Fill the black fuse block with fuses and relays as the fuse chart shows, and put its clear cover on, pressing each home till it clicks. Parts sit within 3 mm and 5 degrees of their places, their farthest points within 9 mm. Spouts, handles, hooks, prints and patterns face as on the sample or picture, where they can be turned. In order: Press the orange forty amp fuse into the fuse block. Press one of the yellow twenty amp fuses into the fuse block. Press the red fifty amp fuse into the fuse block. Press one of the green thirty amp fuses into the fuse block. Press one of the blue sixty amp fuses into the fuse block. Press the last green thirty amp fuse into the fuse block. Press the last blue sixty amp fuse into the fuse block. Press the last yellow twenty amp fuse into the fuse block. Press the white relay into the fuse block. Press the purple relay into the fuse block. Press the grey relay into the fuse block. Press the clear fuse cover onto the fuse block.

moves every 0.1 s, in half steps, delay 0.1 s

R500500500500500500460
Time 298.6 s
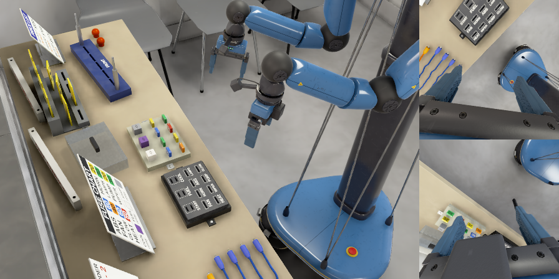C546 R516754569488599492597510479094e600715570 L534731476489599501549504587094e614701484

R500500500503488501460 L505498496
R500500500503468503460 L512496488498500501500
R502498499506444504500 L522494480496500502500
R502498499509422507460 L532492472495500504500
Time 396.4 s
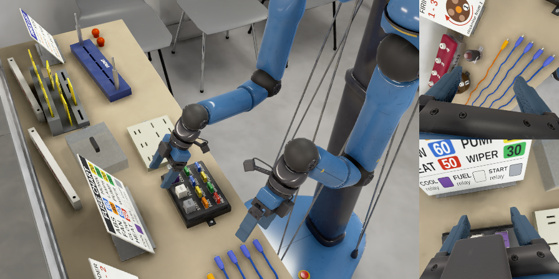C546 R461779478453585475454500589076e546743546 L526742405459587472558549565094e600744456

R418502564501498502500
R418504564501498502500
R416504565499498503500
R419504566499498503500
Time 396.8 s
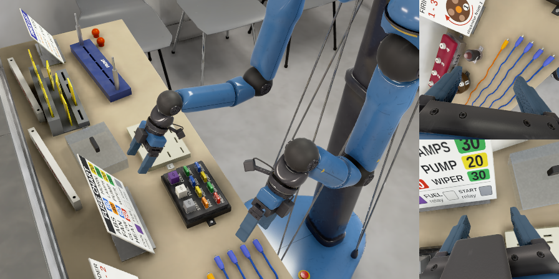C546 R442780492453585474451500587076e539742546 L526742405459586472558549565094e600744456

R419504566500496500500
R418502564
R418502564501498502500
R425504559
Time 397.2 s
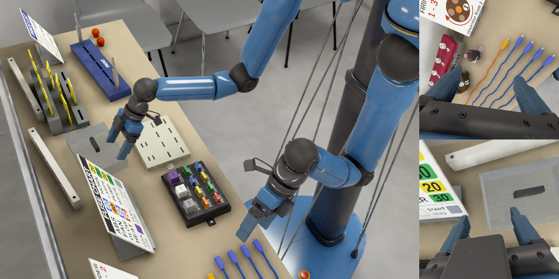C546 R424781506454584472449501586076e527738547 L526742405459586472558549565094e600744456

R435502551
R451500540500500500500
R468500526
R482500514
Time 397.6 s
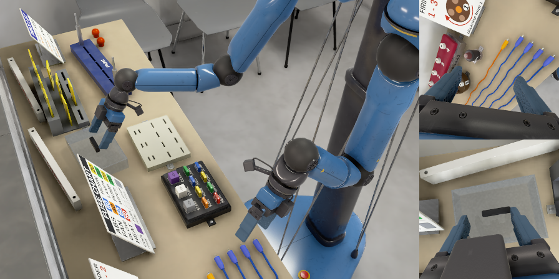C546 R409782518454584472448500586076e515733549 L526742405459587472558549565094e600744456

hold
hold
hold
hold
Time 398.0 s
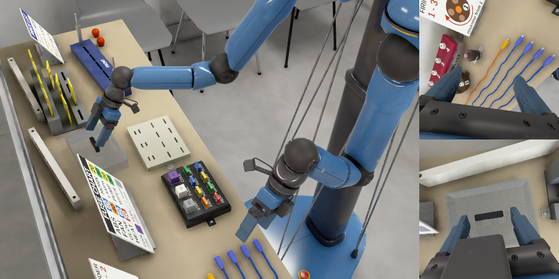C546 R407782520454584472448500586076e513732549 L526742405459587472558549565094e600744456

hold
R494506496
R490514491
R492522490
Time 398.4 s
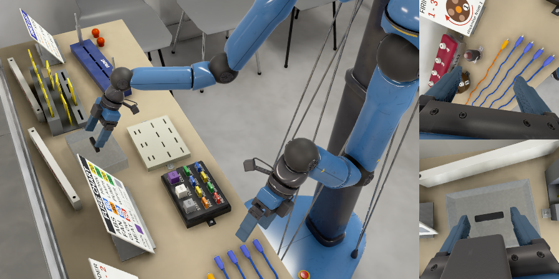C546 R406783519454584472448500586076e513732549 L526742405459587472558549565094e600744456

R496530495
R497524499
R500514500
R500506500
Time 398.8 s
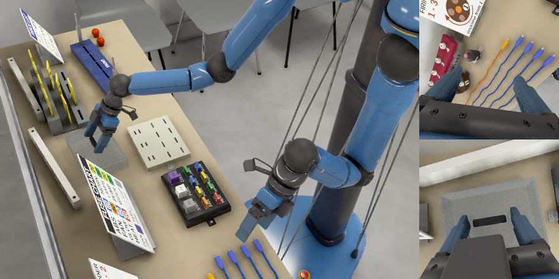C546 R405788518454584472448500586076e511730548 L526742404459587472558549565094e600744456

hold
hold
R500498500500500500475
hold
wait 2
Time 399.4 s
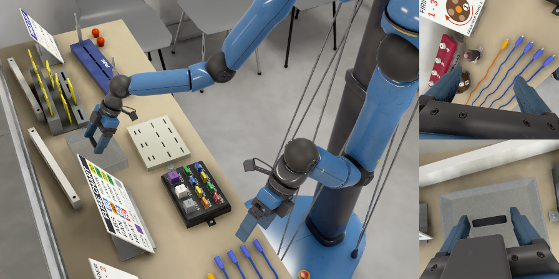C546 R405789518454584472448500586076e510730548 L526742405459587472558549565094e600744456

hold
hold
hold
hold
R500482500
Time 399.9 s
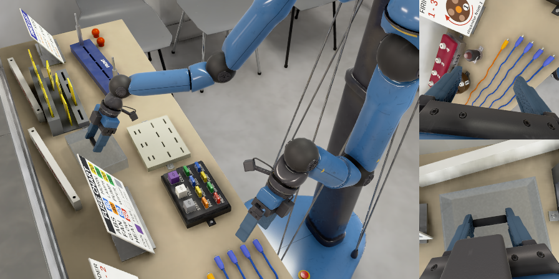C546 R405789518454584472448500586059e510730548 L526742405459587472558549565094e600744456

R503462501
R518438508
R540426518
R565444532
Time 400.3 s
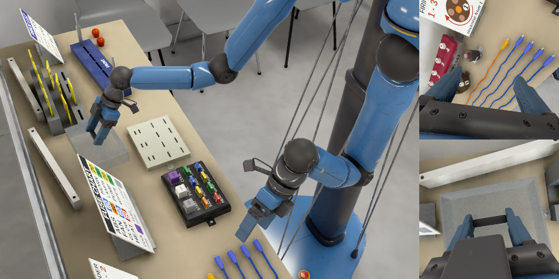C546 R408779519454584472448500586059e513732549 L526742404459587472558549565094e600744456

R584466541500502500500
R594480543
R597486540500502500500
R599488524500502500500
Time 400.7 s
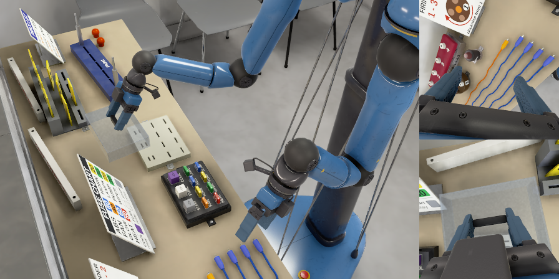C546 R426771528453584473449500586059e529739553 L526742405459587472558549565094e600744456

R602488501500502500500
R596492471500504500500
R589496448
R580498432499502498500
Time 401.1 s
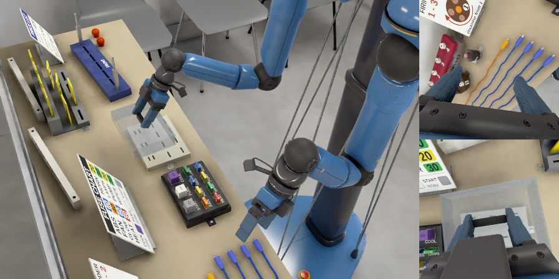C546 R447769526452584474452499588059e548744555 L526742405459587472558549565094e600744456

R572500423499502498500
R568502418499502498500
R566500419498502501500
R566500419498502501500
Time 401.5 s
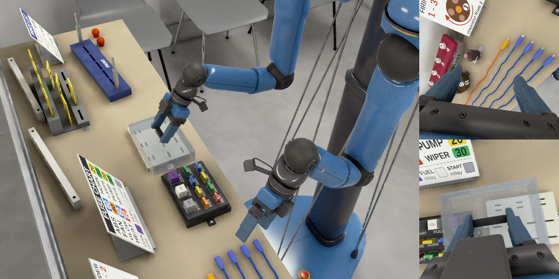C546 R463769509452584475454500589059e559744557 L526742405459587472558549565094e600744456

R566500419
R566498419499502498500
R566500419
R563506422
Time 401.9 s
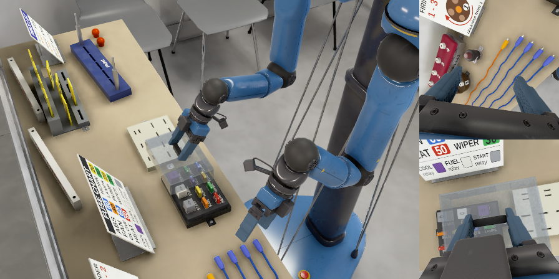C546 R478769491451584476456500590059e561744559 L526742405459587472558549565094e600744456

R556514431
R537528454500500500500
R520538474
R509534490
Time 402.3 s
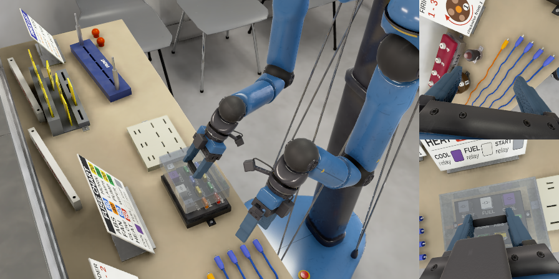C546 R489774478451584476456499590059e558744557 L526742404459587472558549565094e600744456

R502524499
R500512500
hold
hold
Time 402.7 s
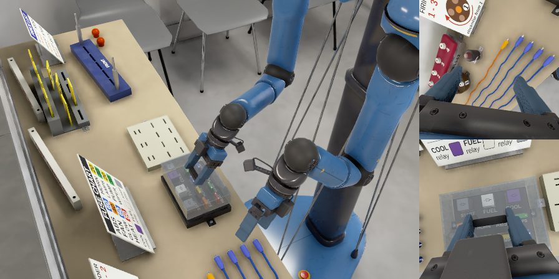C546 R489778477451584476456500590059e559744558 L526742405459587472558549565094e600744456

hold
R501504502
R501510502498502501500
R500512500
R500510500
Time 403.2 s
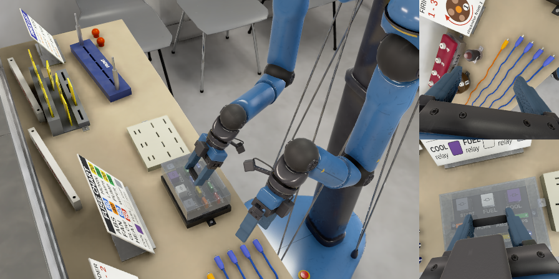C546 R489780477451584476456500590059e559744558 L526742405459587472558549565094e600744456

R500506500
hold
hold
hold
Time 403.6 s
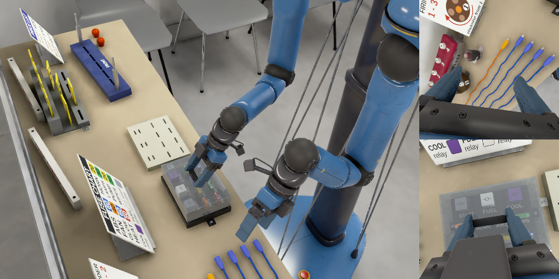C546 R489781477451584476456500590059e559744559 L526742405459587472558549565094e600744456

R500514500
R500530500
R501528502
R499534503
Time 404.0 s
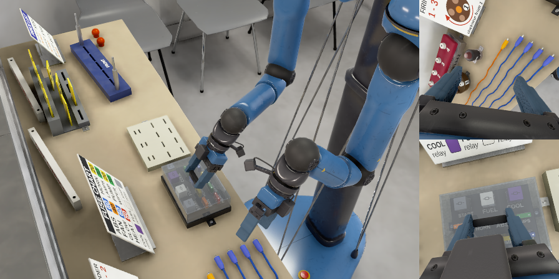C546 R489783477450583476456500590059e559744559 L527742405458586472558549565094e600744456

R499536503
R499536503502500495500
hold
hold
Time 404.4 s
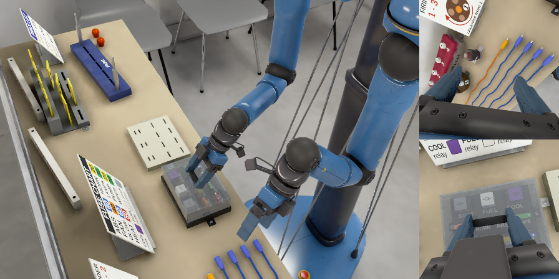C546 R489783477449582475457500590059e560744559 L527742405458586472558549565094e600744456

R499516503
R499498503
R501494502
hold
hold
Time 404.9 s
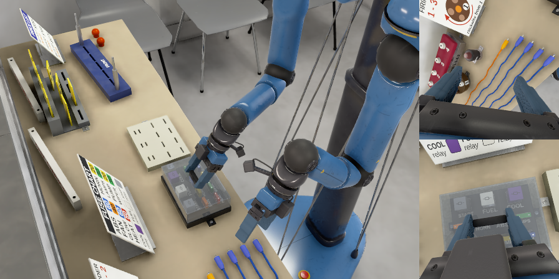C546 R489783477450583476456500590059e560744559 L526743404459587472558549566094e600744456

hold
R501498502500500500500
hold
hold
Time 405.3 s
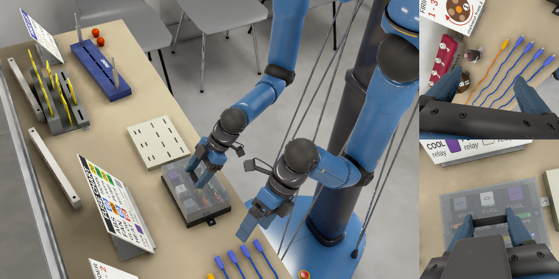C546 R489783477451583476456500590059e560744559 L526742404459587472558549565094e600744456

hold
R501498502
hold
hold
hold
R501498502500500500517
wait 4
R500500500
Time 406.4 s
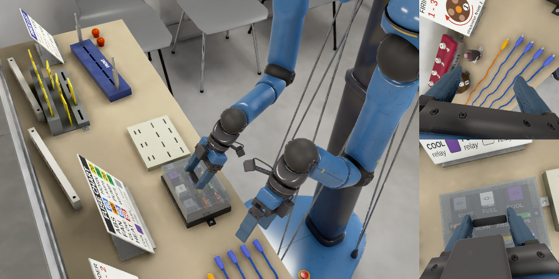C546 R489782477451583476456500590072e560744559 L526742404459587472558549565094e600744456

hold
R500490500
R500472500501500497500
R503448501
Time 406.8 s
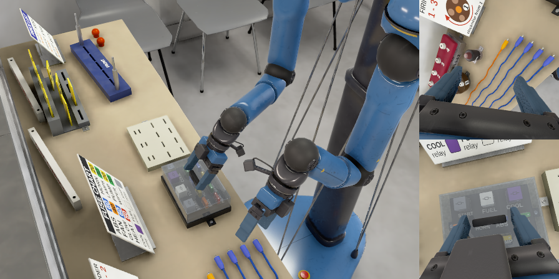C546 R489782477450583476456500590076e560744559 L526742405459587472558549565094e600744456

R510426504500500500500
R522420511
R533426517
R536440518
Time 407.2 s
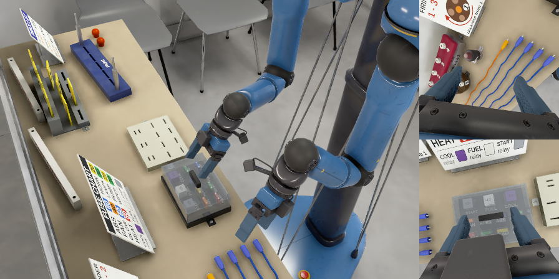C546 R492767478451584476456500590076e559744558 L526742404459587472558549565094e600744456

R530452516
R522466511
R513478505
R506488504
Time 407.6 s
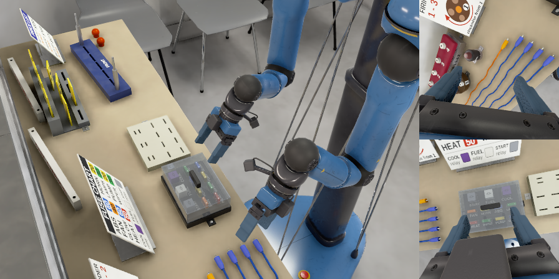C546 R498756482451584476456500590076e559744559 L526742405459586472558549565094e600744456

hold
hold
R500500500
hold
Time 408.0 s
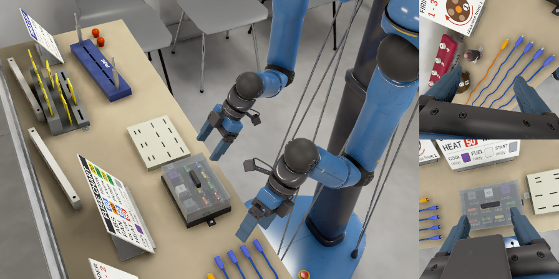C546 R499754482451584476456500590076e559744559 L526742405459587472558549565094e600744456

hold
hold
hold
hold
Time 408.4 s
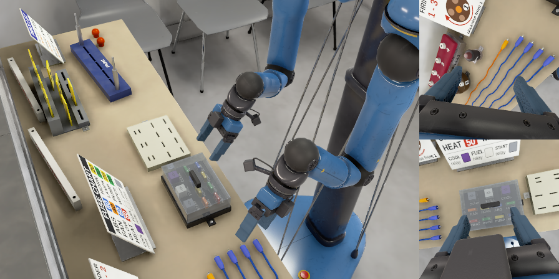C546 R499754482451584476456500590076e559744558 L526742405459587472558549565094e600744456

hold
hold
hold
hold
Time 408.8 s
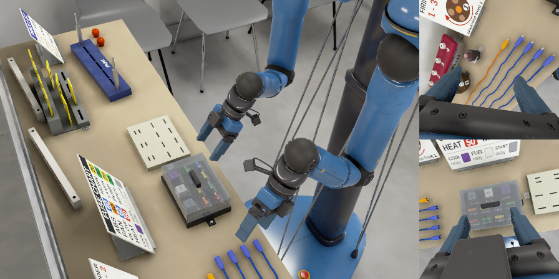C546 R499754482451584476456500590076e559744558 L526742405459587472558549565094e600744456

done
